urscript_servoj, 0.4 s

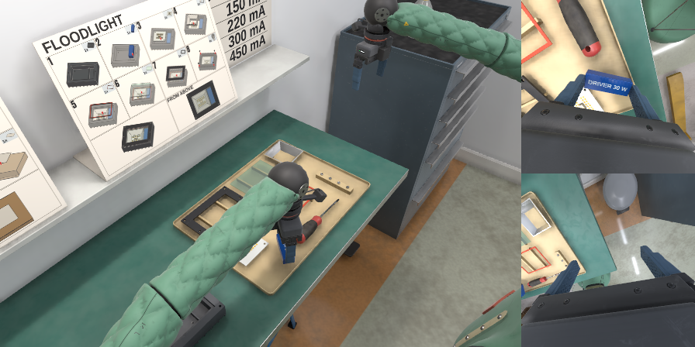R joints 106 59 -85 98 -79 107 -140, 759 -410 235, 0 0 -100, 0 -100 0, 110. L joints 88 45 -80 128 94 -98 -37, 579 110 59, 0 0 -100, -86 51 0, 79. Torso joints 456. Camera 150 557 863, 56 -48 -68, -67 -75 -2
servoj([1.8519, 1.0367, -1.4835, 1.7086, -1.3827, 1.8701, -2.4356]) # right
rq_move(0) # right
servoj([1.5403, 0.7838, -1.3890, 2.2416, 1.6454, -1.7089, -0.6473]) # left
rq_move(71) # left
set_torso([0.456])

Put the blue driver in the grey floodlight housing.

servoj([1.5828, 0.8389, -1.3800, 2.2382, 1.6948, -1.7218, -0.1580]) # left
rq_move(80) # left
